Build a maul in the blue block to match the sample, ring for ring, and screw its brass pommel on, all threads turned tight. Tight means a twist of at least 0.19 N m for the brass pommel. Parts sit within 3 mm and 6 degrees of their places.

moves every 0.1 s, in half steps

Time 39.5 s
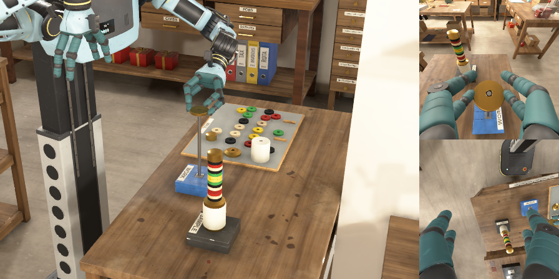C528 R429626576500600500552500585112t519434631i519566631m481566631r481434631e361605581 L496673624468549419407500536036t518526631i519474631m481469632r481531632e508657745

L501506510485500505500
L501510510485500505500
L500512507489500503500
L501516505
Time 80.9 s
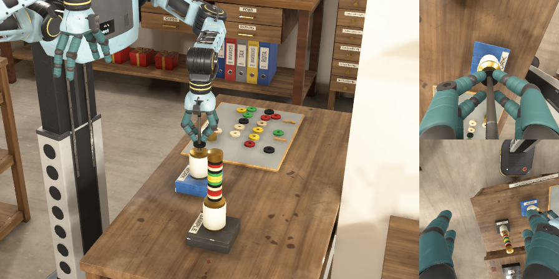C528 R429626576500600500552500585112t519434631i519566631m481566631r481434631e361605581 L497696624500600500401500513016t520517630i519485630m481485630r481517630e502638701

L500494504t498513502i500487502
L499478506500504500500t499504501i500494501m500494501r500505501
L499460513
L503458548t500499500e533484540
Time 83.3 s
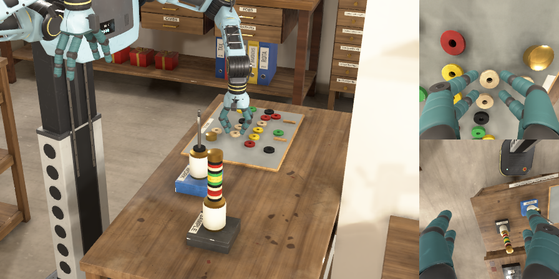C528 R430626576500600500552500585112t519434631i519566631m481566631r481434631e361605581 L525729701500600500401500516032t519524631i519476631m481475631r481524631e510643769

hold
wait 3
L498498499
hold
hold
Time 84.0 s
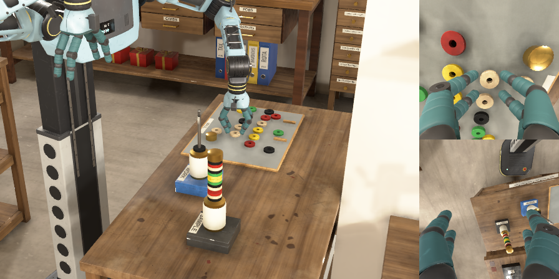C528 R430626576500600500552500585112t519434631i519566631m481566631r481434631e361605581 L525729701500600500401500516032t519524631i519476631m481475631r481524631e510643769

hold
L497514501t500494500i500505500m500505500r500495500
L497524501
L497522501t500494500i500505500m500505500r500495500
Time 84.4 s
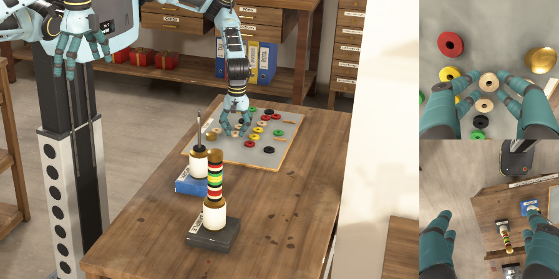C528 R430626576500600500552500585112t519434631i519566631m481566631r481434631e361605581 L525731701500600500401500516023t519519631i519480631m481479631r481520631e510644768

Lt500494500i500505500m500505500r500495500
L499502502t500494500i500505500m500505500r500495500
Lt500494500i500505500m500505500r500495500
Lt500499500i500505500m500501500r500495500
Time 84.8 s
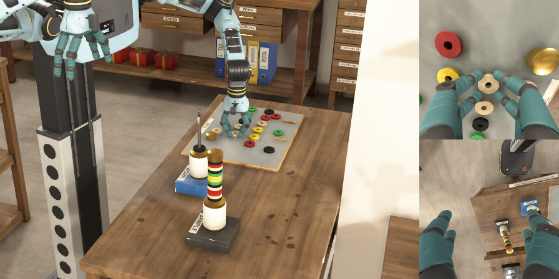C528 R429626576500600500552500585112t519434631i519566631m481566631r481434631e361605581 L525732701500600500401500516013t519513632i519484631m481483632r481516632e510645768

Lt500497499i500504499m500505499r500496499
Lt500491496i500513495m500514495r500487495
Lt500485493i500521490m500523490r500479490
Lt500485493i500522489m500525488r500476488
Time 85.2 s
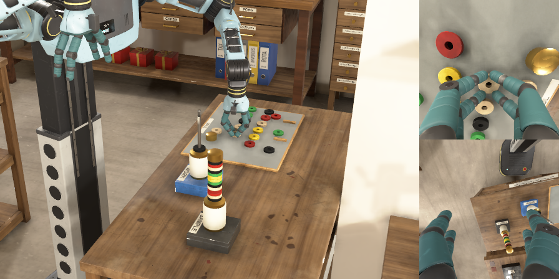C528 R429626576500600500552500585112t519434631i519566631m481566631r481434631e361605581 L525732700500600500401500516000t519507629i519491629m481488630r481512630e510645768

Li500517491m500520490r500480490
Li500517491m500520490r500480490
L498500503t499491495i500518490m500521489r500479489
L497482501t499491496
L495458493
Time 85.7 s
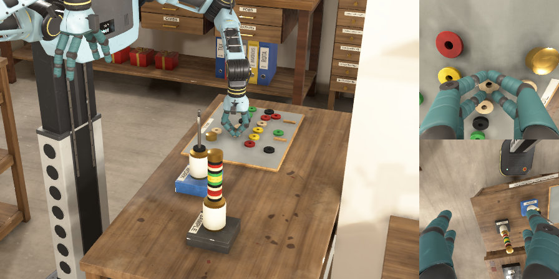C528 R430626576500600500552500585112t519434631i519566631m481566631r481434631e361605581 L525732701500600500401500516000t520504628i519491629m481488630r481512630e510644768

L486430471497498501500
L477412448e517476482
L468406426495498501500
L464406415495498501500
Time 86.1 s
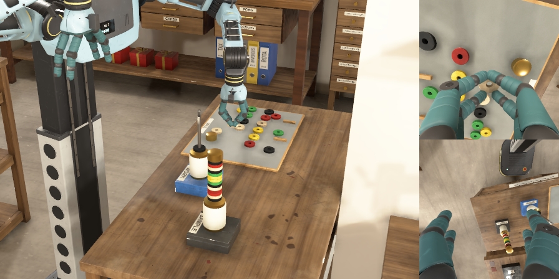C528 R430626577500600500552500585112t519434631i519566631m481566631r481434631e361605581 L522717693500600498401500515000t520504628i519492629m481489630r481512630e512641766

L462410409495496501500
L462410409495496501500
L461410411
L460410410495498501500
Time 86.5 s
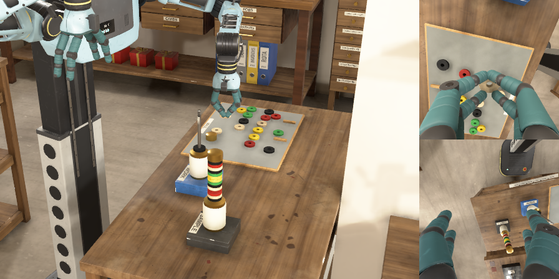C528 R430626576500600500552500585112t519434631i519566631m481566631r481434631e361605581 L515701676500600495401500513000t520504628i519492629m481489630r481512630e516639755

L461410411495498501500
L461410411495496501500e512474415
L461410411495496501500
L461410411493498500500
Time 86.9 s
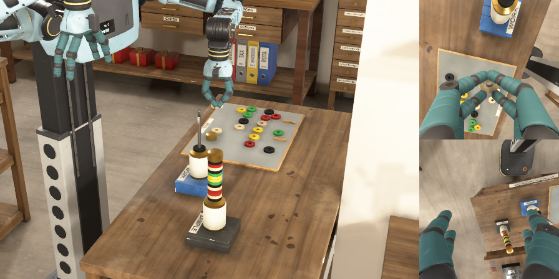C528 R430626576500600500552500586112t519434631i519566631m481566631r481434631e361605581 L508685660499600493401500511000t520504628i519492629m481489630r481512630e518635740

L461412411493498500500
L461414411493498500500
L464426410
L465440413496498500500
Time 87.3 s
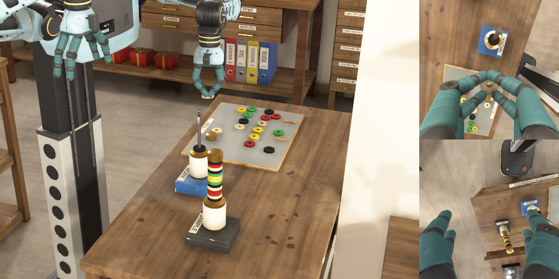C528 R429626576500600500552500585112t519434631i519566631m481566631r481434631e361605581 L501670643499599489401500510000t520504628i519492629m481489630r481512630e516630723

L473464427
L481480445
L490492469
L496496484
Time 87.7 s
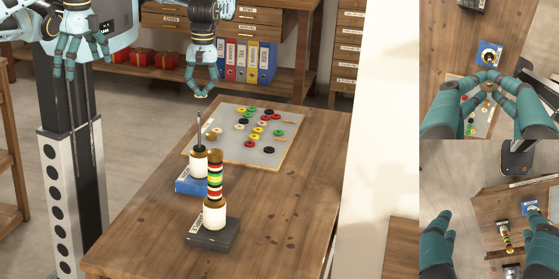C528 R429626576500600500552500585112t519434631i519566631m481566631r481434631e361605581 L497666632499599489400500509000t520504628i519492629m481489630r481512630e512627712

hold
hold
hold
hold
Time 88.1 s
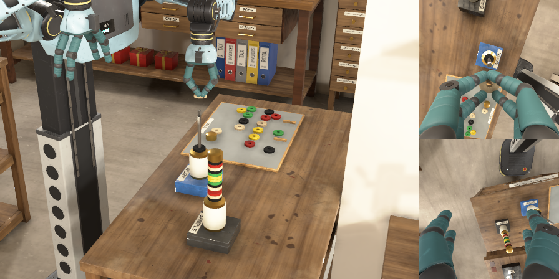C528 R430626576500600500552500585112t519434631i519566631m481566631r481434631e361605581 L497665631499599488400500509000t520504628i519492629m481489630r481512630e511627711

hold
L498500503
L499500506
hold
hold
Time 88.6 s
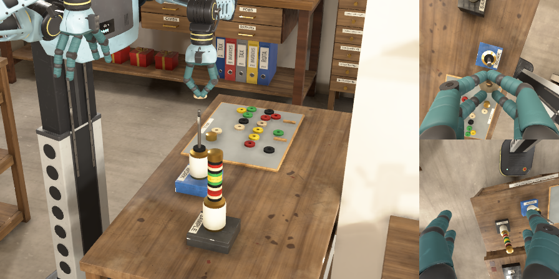C528 R429626576500600500552500585112t519434631i519566631m481566631r481434631e361605581 L497666631499599488400500509000t520504628i519492629m481489630r481512630e512627711

hold
hold
L497508477e488496477
L495518456e477496459
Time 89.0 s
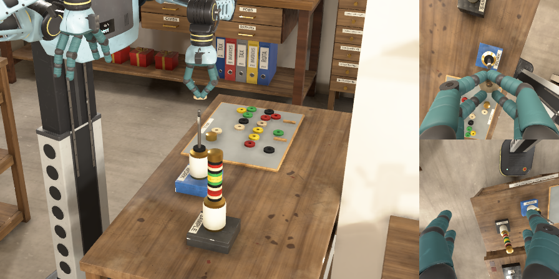C528 R430626576500600500552500585112t519434631i519566631m481566631r481434631e361605581 L497666629499599488400500510000t520504628i519492629m481489630r481512630e511627710

L495524456e478496462
L497522477e487506479
L499518495e496508495
L500516504
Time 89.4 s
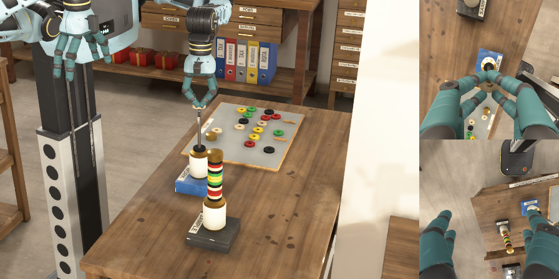C528 R429626576500600500552500585112t519434631i519566631m481566631r481434631e361605581 L496670624499599488400500510000t520504628i519492629m481489630r481512630e508627706

L500516507
L499518506
L499520506
L499522506
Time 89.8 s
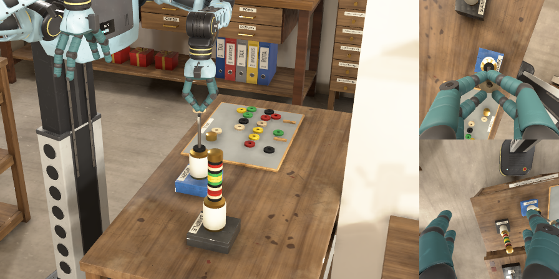C528 R430626576500600500552500585112t519434631i519566631m481566631r481434631e361605581 L496673625499599488400500509000t520504628i519492629m481489630r481512630e508629706

L500522507
L499522506
L499524506
L498528503503500499500
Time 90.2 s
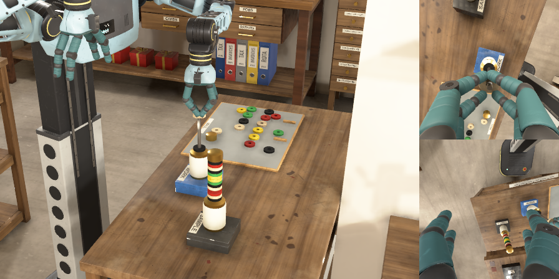C528 R430626576500600500552500585112t519434631i519566631m481566631r481434631e361605581 L496678625499599488400500509000t520504628i519492629m481489630r481512630e508631707

L499538502507500500500
L498550499510500499500
L498566496512500500500
L497576498514500499500
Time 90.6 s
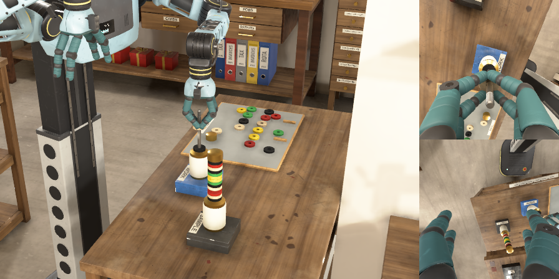C528 R429626576500600500552500585112t519434631i519566631m481566631r481434631e361605581 L496688624499600495400500510000t520504628i519492629m481489630r481512630e506634704

L498564499513500498500
L499544502508500498500
L499520502
hold
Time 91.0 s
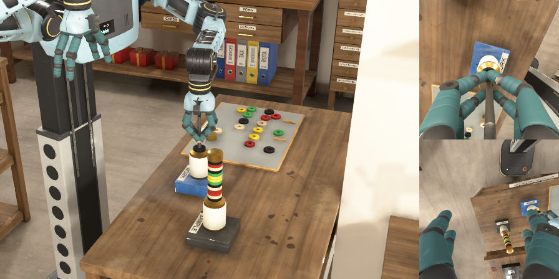C528 R429626576500600500552500585112t519434631i519566631m481566631r481434631e361605581 L496696624500600500400500509000t520504628i519492629m481489630r481512630e502637700

hold
hold
hold
L498498503500502500500t499493496i500517491m500520490
L498498503500504500500t499499499i500510495m500512494r500486493
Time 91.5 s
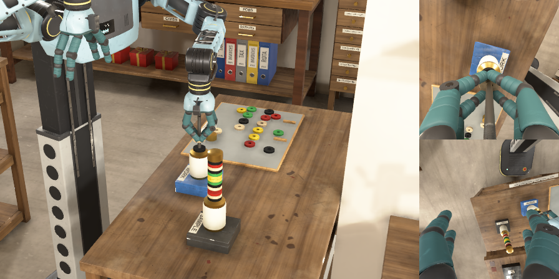C528 R429626576500600500552500585112t519434631i519566631m481566631r481434631e361605581 L496696624500600500401500510000t520504628i519492629m481489630r481512630e502637700

L498496503500506500500t499511502i500496500m500498499r500500498
L500496504500506500500t499519503i500486502m500488501r500511500
L498496503500506500500t499519503i500483503m500486502r500513501
L500494504500506500500t499511501r500511502
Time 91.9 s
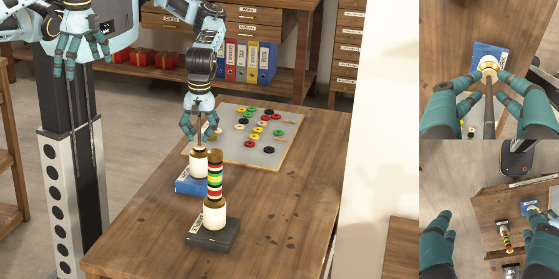C528 R429626576500600500552500585112t519434631i519566631m481566631r481434631e361605581 L496695624500600500401500514027t519522631i519479631m481479631r481521630e502637700

L499476506i500494501m500494501
L502458517m500498500e515478511
L504456553e538480547
L510470596
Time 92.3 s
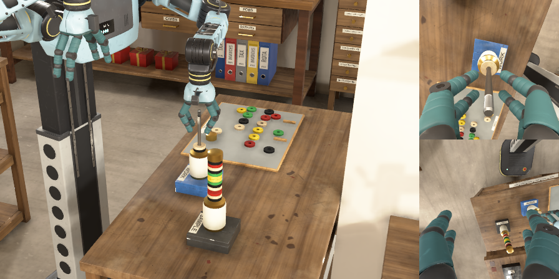C528 R429626576500600500552500585112t519434631i519566631m481566631r481434631e361605581 L497690627500600500401500515032t519524631i519476631m481476631r481524631e505634703

L520494625
L533514632
L550538621
L564554606
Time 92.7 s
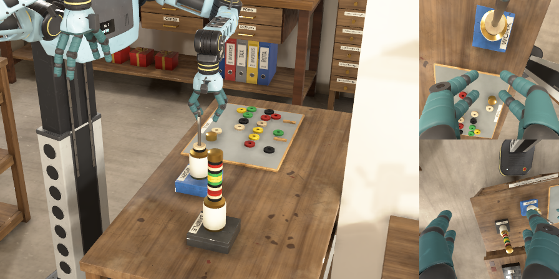C528 R430626577500600500552500586112t519434631i519566631m481566631r481434631e361605581 L504692650500600499401501515032t519524631i519476631m481476631r481524631e515636724

L575566594e514514589
L579572587502502501500
L579574587
L579574587
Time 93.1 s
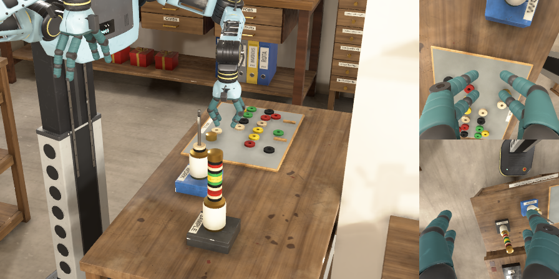C528 R429626576500600500552499585112t519434631i519566631m481566631r481434631e361605581 L518705665499600500401499516032t519524631i519476631m481476631r481524631e517639739

L582574586
L579572583
L572576576
L560578564e491514527
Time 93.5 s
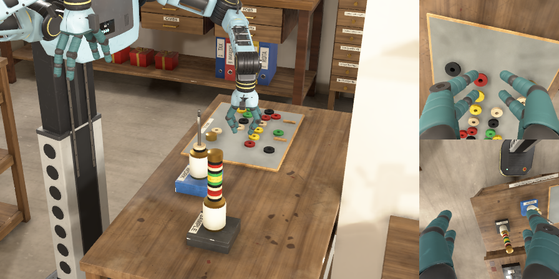C528 R430626576500600500552500585112t519434631i519566631m481566631r481434631e361605581 L532719679499600500401499516032t519524631i519476631m481476631r481524631e515643749

L541572545
L523562527499500497500
L509538512
hold
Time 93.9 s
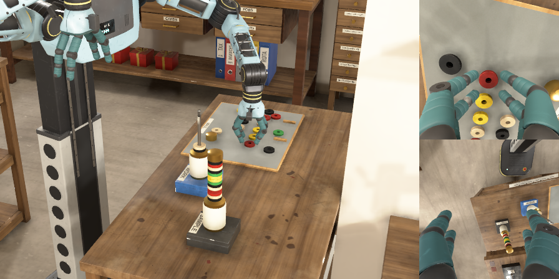C528 R430626576500600500552500585112t519434631i519566631m481566631r481434631e361605581 L536729683500600500401500516032t519524631i519476631m481476631r481524631e514645751

hold
L496500502
hold
L499502502t500496500i500505500m500505500r500494500
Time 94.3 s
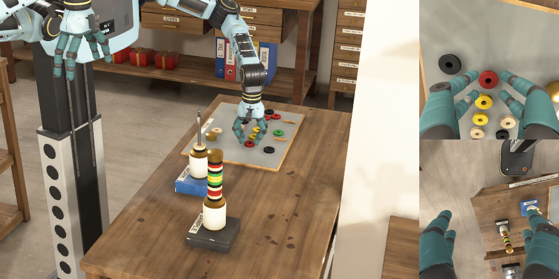C528 R430626576500600500552500585112t519434631i519566631m481566631r481434631e361605581 L536729683500600500401500516032t519524631i519476631m481476631r481524631e514646751

L499512502
L499522502t500496500i500505500m500505500
L499520502t500496500i500505500m500505500r500494500
Lt500496500i500505500m500505500r500495500
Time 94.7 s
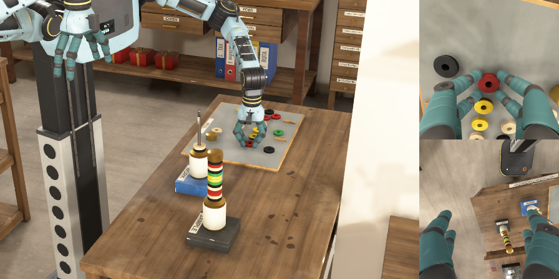C528 R430626576500600500552500585112t519434631i519566631m481566631r481434631e361605581 L536732683500600500401500516020t519519631i519482631m481482631r481517631e514647750

L499502502t500496500i500505500m500505500r500494500
Lt500496500i500505500m500505500r500494500
Lt500496501i500501500m500502500r500499500
Lt500498499i500506498m500505498r500494498
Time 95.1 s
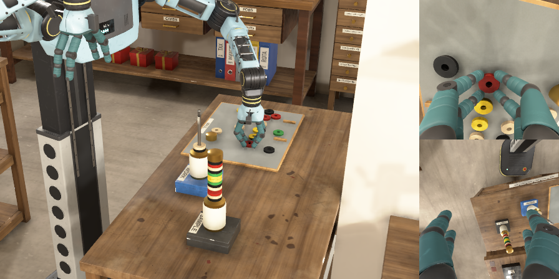C528 R429626576500600500552500585112t519434631i519566631m481566631r481434631e361605581 L536732683500600500401500516015t519515631i519484632m481485632r481515632e514647750

Lt500493497i500515494m500514494r500485494
Lt500487493i500524488m500522489r500477488
Li500522489r500477489
Lt500491496i500517492m500515493r500482491
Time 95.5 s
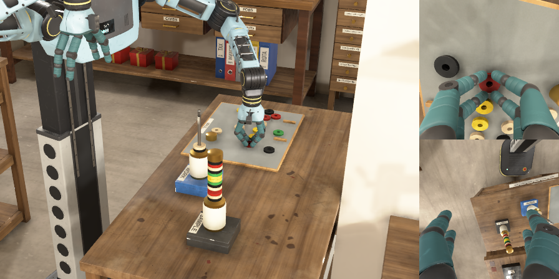C528 R429626576500600500552500585112t519434631i519566631m481566631r481434631e361605581 L536732683500600500401500516005t520510628i519489630m481491629r481510630e514647750

Lt499491497i500518491m500516493r500481491
L499500502t499491496i500519490m500517491r500480490
L497484501t499490496i500521490m500518491
L495462497i500521489r500479489
L485432482
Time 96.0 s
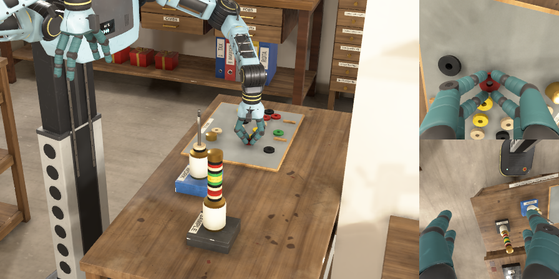C528 R430626576500600500552500585112t519434631i519566631m481566631r481434631e361605581 L536728683500600500401500516004t520510629i519490630m481492629r481510630e514646750

L471414467497498501500
L457404450495498501500e512470486
L449406441495498501500e513470477
L446406434495498501500
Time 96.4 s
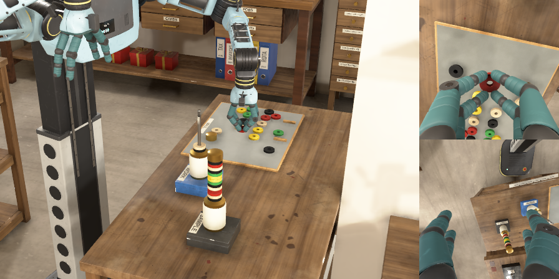C528 R429626576500600500552500585112t519434631i519566631m481566631r481434631e361605581 L529712674500600497401501515004t520510629i519490630m481492629r481510630e516641750

L446408434496496502500
L446408434495496501500
L446408434495496501500
L444408433495498501500
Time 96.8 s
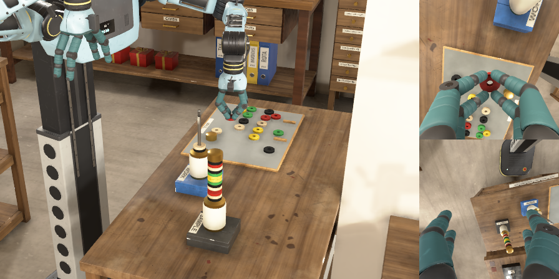C528 R430626576500600500552500585112t519434631i519566631m481566631r481434631e361605581 L520698663500600494401501513004t520510629i519490630m481492629r481510630e517637742

L444408433495498501500
L443408435495498501500e502468436
L445408436495496501500e498466435
L446410434495496501500e495462433
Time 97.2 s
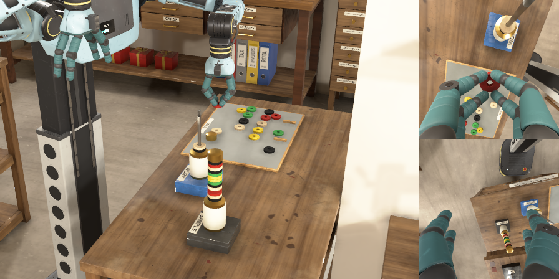C528 R429626576500600500552500585112t519434631i519566631m481566631r481434631e361605581 L509679649500600491401501511004t520510629i519490630m481492629r481510630e518632732

L447414435495498501500
L449426432495498501500
L452442431
L462464441
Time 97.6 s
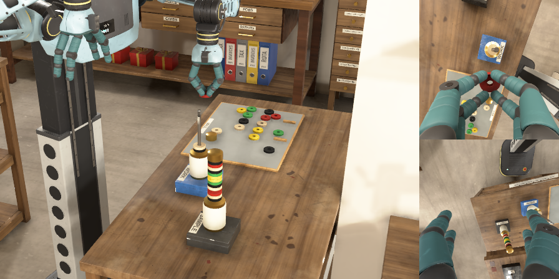C528 R429626576500600500552500585112t519434631i519566631m481566631r481434631e361605581 L500667637499599489400500509004t520510629i519490630m481492629r481510630e515626719

L473482455
L483494474
L490496485
hold
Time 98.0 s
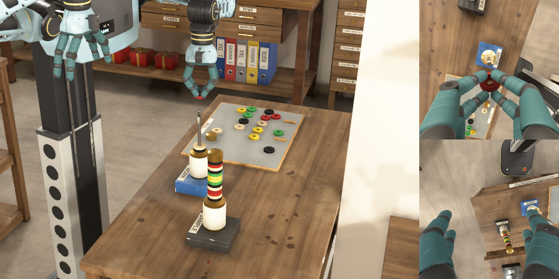C528 R429626576500600500552500585112t519434631i519566631m481566631r481434631e361605581 L497666631499599489400500509004t520510629i519490630m481492629r481510630e512625712

hold
hold
hold
L499510478
L498520460
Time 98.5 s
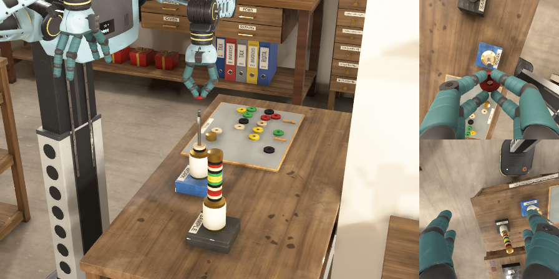C528 R429626576500600500552500585112t519434631i519566631m481566631r481434631e361605581 L497666630499599488400500509004t520510629i519490630m481492629r481510630e511625711

L497526461
L498524480
L498520496
L500518504
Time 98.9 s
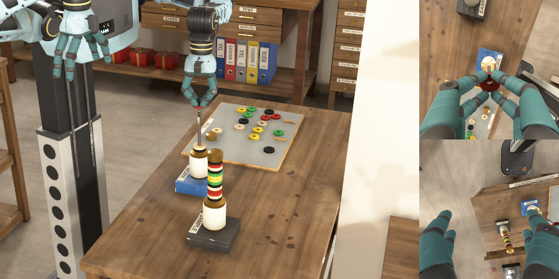C528 R429626576500600500552500585112t519434631i519566631m481566631r481434631e361605581 L497670624499599489400500510004t520510629i519490630m481492629r481510630e509626706

L500516504
L500518504
L499520506
L498522508
